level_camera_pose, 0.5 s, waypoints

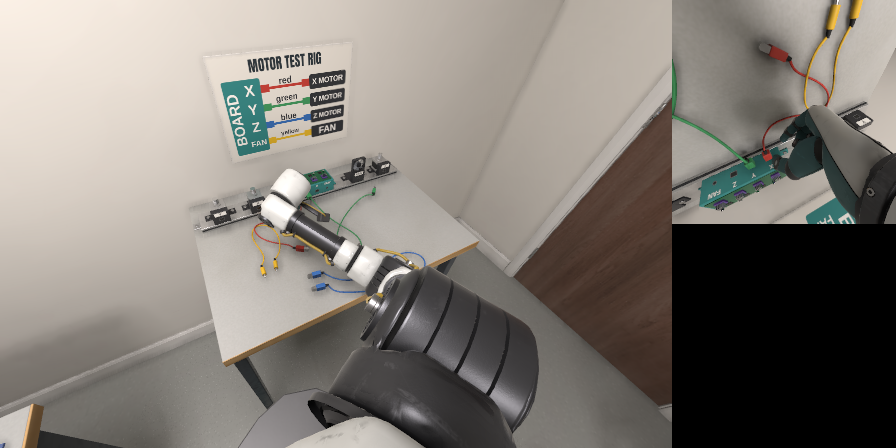R -113 568 629, 13 45 88, -57 76 -30, 12, tips 15 27 124, 15 66 125, 6 43 74, -10 40 66, -22 39 59. Base. Head -58 45. Camera 632, 2 72 70, 100 -3 0
R472642407513545588443576470012t500500500i500500500m500500500r500500500l500500500 B500500500 E500500

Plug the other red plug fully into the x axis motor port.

R470632396510550586437571467012l501500500
